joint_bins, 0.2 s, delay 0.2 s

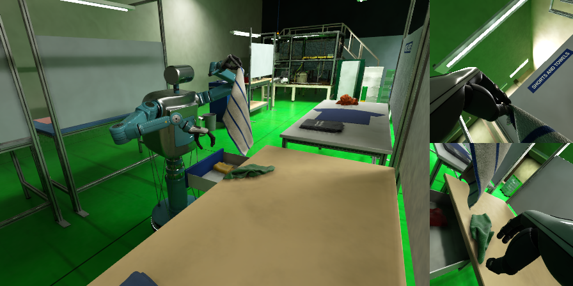R joints 72 69 -58 127 70 -50 20, 491 -192 991, 20 18 -96, 74 62 26, 44, tips 15 17 124, 21 76 125, 4 76 125. L joints 120 36 -60 122 28 -85 61, 519 102 1390, 91 -9 -41, -40 15 -90, 0, tips 13 -38 124, 22 -50 125, 3 -48 125. Torso joints 251. Base. Camera 1255 -1108 1435, -57 75 -34, 80 60 -3

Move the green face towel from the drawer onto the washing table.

131 124 128 132 119 116 144 117 128 128 128 128 128 128 128 128 128 132 118 122 124 120 111 136 0 128 128 128 128 128 128 128 128 128 127 128 128 128
